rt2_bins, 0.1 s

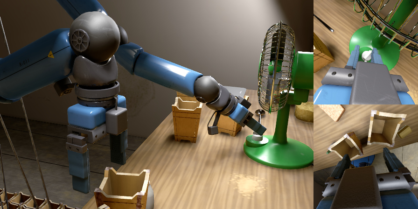R 609 -192 1059, 0 0 -100, 0 -100 0, 94. L 749 416 943, 59 53 -60, 67 -74 0, 35. Camera 933 -610 1356, -44 84 -32, 88 47 1

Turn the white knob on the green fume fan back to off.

0 128 128 128 128 128 128 0 125 124 128 128 128 128 160
